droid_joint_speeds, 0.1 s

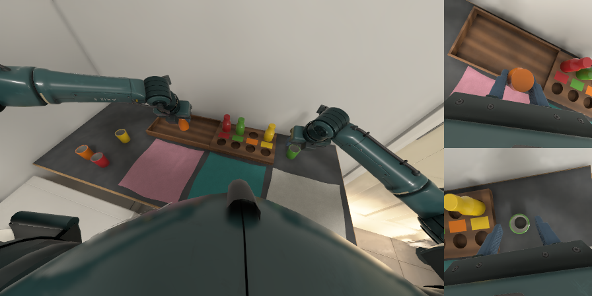R joints 38 46 -45 110 38 -88 52, 504 -250 85, 42 -6 -90, -12 -99 1, 64. L joints 99 47 -113 109 -120 61 -106, 540 210 142, 51 2 -86, 2 -100 0, 38. Torso joints 504. Base. Head 6 52. Camera 105 8 530, 62 6 -78, 10 -99 0

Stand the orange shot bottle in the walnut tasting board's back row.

[-0.02, -0.02, -0.02, -0.04, -0.03, 0.04, 0.00, 0.42, -0.06, -0.31, 0.11, 0.10, -0.04, 0.09, 0.24, 0.69, 0.000, 0.000, 0.000, 0.00, 0.00, 0.00]
